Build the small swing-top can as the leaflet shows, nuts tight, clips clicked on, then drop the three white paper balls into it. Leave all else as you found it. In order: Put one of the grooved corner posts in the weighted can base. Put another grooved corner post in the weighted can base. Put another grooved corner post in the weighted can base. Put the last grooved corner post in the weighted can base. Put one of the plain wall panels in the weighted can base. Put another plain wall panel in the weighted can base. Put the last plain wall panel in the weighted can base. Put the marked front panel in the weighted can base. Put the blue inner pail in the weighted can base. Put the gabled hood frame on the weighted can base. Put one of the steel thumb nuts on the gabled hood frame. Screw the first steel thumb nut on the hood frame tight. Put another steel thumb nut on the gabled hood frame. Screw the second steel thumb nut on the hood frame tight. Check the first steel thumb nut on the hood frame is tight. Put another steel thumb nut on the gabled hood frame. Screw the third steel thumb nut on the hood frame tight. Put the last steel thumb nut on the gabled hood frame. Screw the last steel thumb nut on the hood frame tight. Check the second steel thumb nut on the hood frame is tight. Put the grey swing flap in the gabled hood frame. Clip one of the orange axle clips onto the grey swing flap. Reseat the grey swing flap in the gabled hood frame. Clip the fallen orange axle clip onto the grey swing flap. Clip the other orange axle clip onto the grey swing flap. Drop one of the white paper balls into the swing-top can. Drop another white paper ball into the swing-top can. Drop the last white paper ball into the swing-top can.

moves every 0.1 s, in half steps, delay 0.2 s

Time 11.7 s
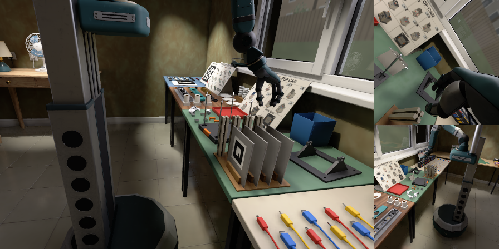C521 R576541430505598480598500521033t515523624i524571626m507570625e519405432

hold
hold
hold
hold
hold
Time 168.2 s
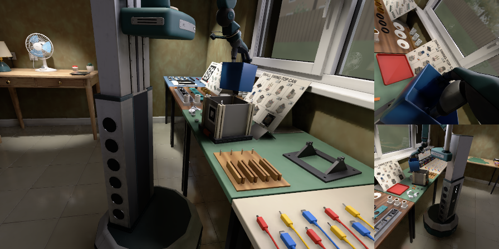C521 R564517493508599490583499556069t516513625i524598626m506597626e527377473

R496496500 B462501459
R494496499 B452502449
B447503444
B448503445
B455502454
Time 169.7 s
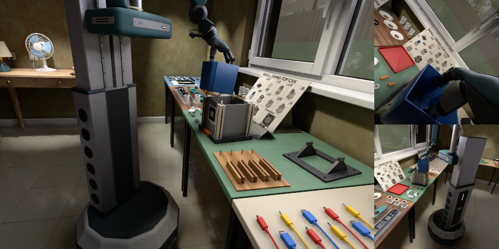C521 R539517479505599488594499533069t516513625i524598626m506597626e498377470

hold
hold
Rm499532489
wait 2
R504500498
R519500488501506498500
R536500477502510497500
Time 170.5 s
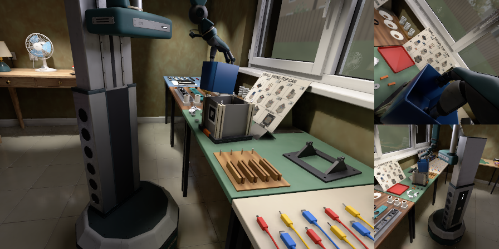C521 R539517479505599488595499533069t516513625i524598626m507597626e498377470

R550508469502512497500
R552518466502514497500
R532532477
R509538492m498533489
R499526497
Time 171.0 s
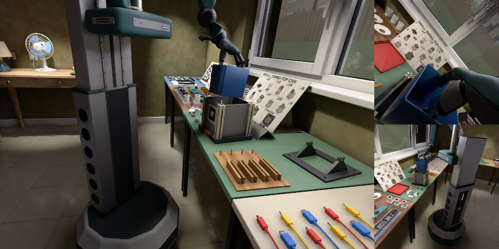C521 R550520473506599490597496523069t516513625i524598626m507597626e502381467

hold
hold
hold
R500498500
hold
hold
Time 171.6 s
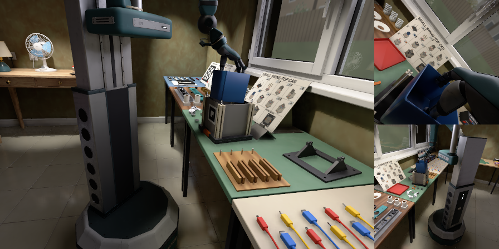C521 R550524472506599489597496523069t516513625i524598626m506597626e507386467

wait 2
R507506508502502501500
R514516515504502500500
R510530510504502500500
R504542505
R499556502
R500564500m498534489
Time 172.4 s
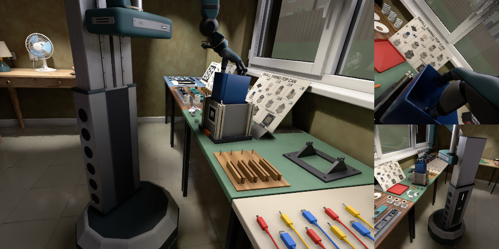C521 R552528475506599492598496522069t516513625i524598626m506597626e510389468

R498566499
R498566499
R500566500500500500500
R500566500
R500566500
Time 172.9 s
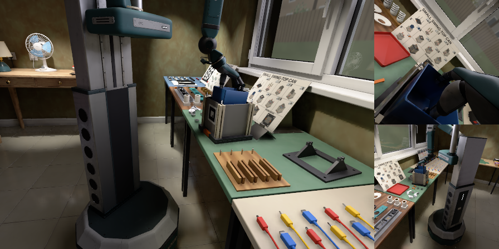C521 R552545475506599492598496522069t516513625i524598626m506597626e520406469

R500562500
R497546501m499533489
R497528501
R497522501
hold
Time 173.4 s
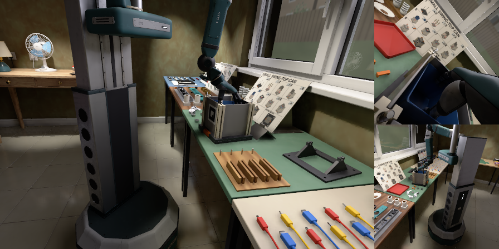C521 R552561475506599492598496522070t516513625i524598626m506597626e526422470

hold
Rm501533489
hold
hold
Rm502532490
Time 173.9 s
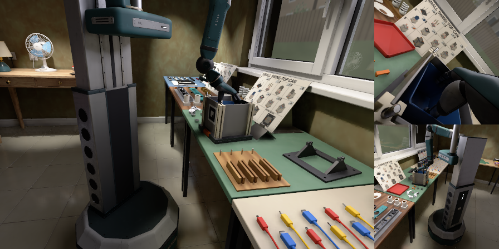C521 R552563474508599492598494521070t516513625i524598626m505598626e527424469

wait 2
Rt500494499i500489500m501498500
Rt499497499m501491499
Rt499498500i500489500m501489500
Rt500501500i500489500m500489500
Rt500504500i500490500m500488500
